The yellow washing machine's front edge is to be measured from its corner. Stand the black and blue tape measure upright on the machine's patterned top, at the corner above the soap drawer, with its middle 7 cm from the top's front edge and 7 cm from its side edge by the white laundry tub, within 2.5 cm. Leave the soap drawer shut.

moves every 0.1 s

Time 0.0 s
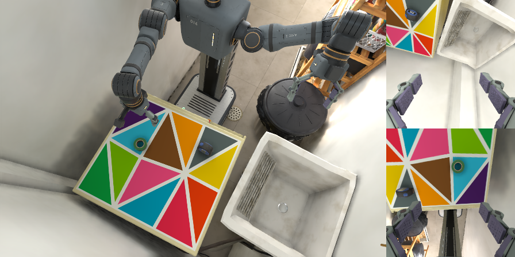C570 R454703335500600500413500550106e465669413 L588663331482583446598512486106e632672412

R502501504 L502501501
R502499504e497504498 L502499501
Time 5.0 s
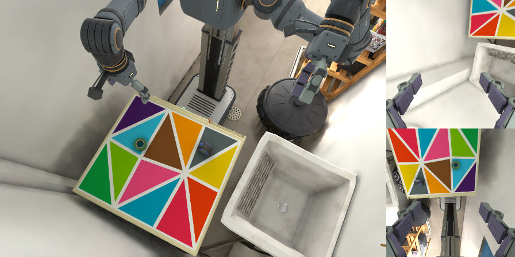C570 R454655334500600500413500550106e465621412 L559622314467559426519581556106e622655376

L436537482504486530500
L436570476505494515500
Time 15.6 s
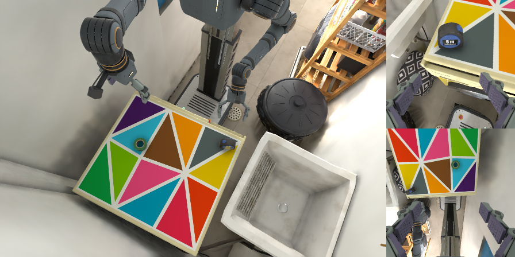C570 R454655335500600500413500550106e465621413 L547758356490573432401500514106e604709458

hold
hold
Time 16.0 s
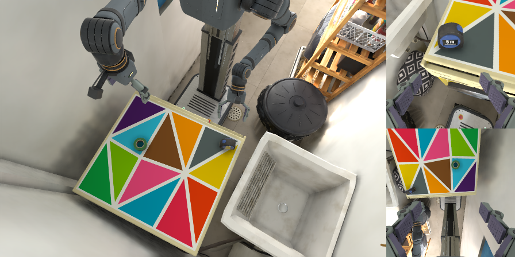C570 R454655335500600500413500550106e465621413 L547758356490573432401500514106e604709458

hold
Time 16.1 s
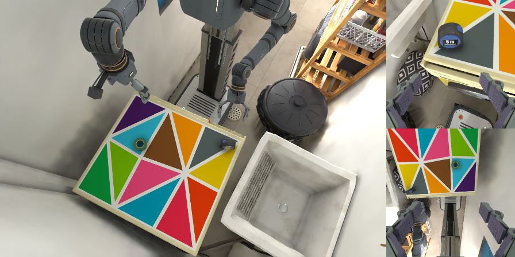C570 R454655335500600500413500550106e465621413 L547758356490573432401500514106e604709458

hold
hold
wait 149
done
